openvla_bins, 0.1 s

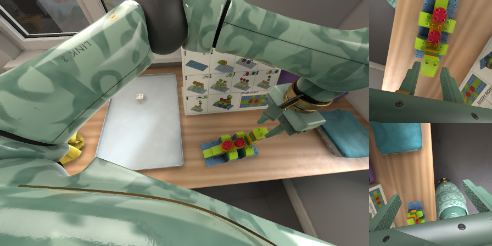R 558 10 167, 0 49 87, 24 85 -47, 110. L 243 13 366, 1 49 87, -22 -85 47, 36. Base. Camera 508, 0 -49 -87

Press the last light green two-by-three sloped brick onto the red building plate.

128 128 128 128 128 128 255 112 130 122 129 127 128 176 128 128 128
